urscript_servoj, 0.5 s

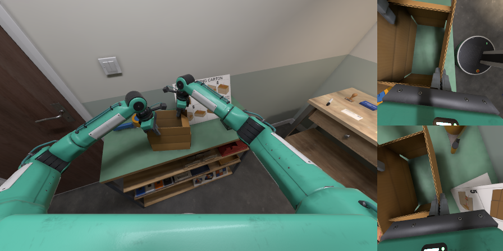R joints 66 3 -59 63 64 -93 -42, 688 65 173, -2 24 -97, 100 6 -1, 2. L joints 51 40 -53 110 72 -95 -28, 547 161 174, 2 -25 -97, -100 -7 0, 2. Torso joints 752. Base. Head 0 48. Camera 136 1 691, 67 0 -75, 0 -100 0
servoj([1.1532, 0.0511, -1.0380, 1.1067, 1.1257, -1.6151, -0.7326]) # right
rq_move(250) # right
servoj([0.8937, 0.6987, -0.9167, 1.9139, 1.2565, -1.6632, -0.4964]) # left
rq_move(250) # left
set_torso([0.752])
set_base([0.000, 0.000, 0.0000])
set_head([0.0000, 0.8384])

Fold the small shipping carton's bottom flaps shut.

servoj([1.1326, 0.0711, -1.0351, 1.1611, 1.1012, -1.6098, -0.6399]) # right
rq_move(255) # right
servoj([0.8979, 0.6988, -0.9231, 1.8969, 1.2745, -1.6644, -0.5723]) # left
rq_move(255) # left
set_base([0.000, 0.000, -0.0001])
